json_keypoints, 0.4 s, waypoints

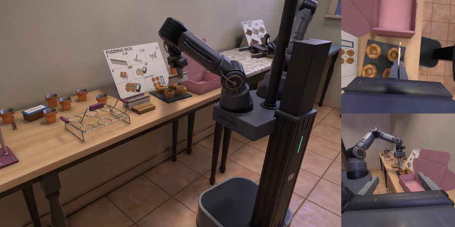R 338 -231 247, 19 98 -7, 98 -18 11, 110. L 448 194 139, 5 -34 -94, -99 -16 1, 2. Base. Camera -699 1095 598, 73 -53 -44, -58 -82 3
{"right": {"points": [315.3, -348.0, 255.4, 274.6, -218.7, 239.7, 401.6, -242.4, 254.2]}, "left": {"points": [442.0, 235.3, 251.4, 436.9, 192.7, 138.8, 458.8, 196.2, 138.6]}, "base": [0.0, 0.0, 0.000]}

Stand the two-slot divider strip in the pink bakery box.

{"right": {"points": [315.3, -348.4, 255.5, 274.6, -219.1, 239.8, 401.6, -242.7, 254.3]}, "left": {"points": [469.2, 73.5, 260.6, 465.4, 30.7, 148.1, 485.2, 33.9, 148.0]}}
